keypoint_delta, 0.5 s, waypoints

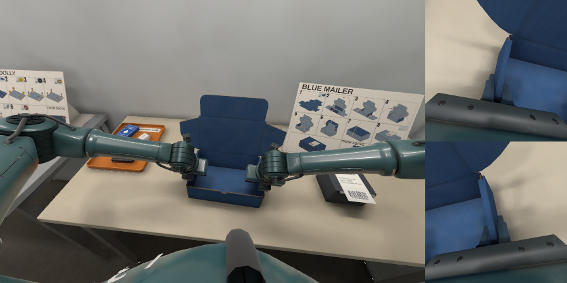R 166 505 344, 6 92 40, 99 1 -16, 9. L -66 498 382, 6 90 44, 99 0 -15, 9. Base. Camera 534, 0 67 74, 100 0 0

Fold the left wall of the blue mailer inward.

R502511496501495510493495512 L499524499492500501501499499 B500500500
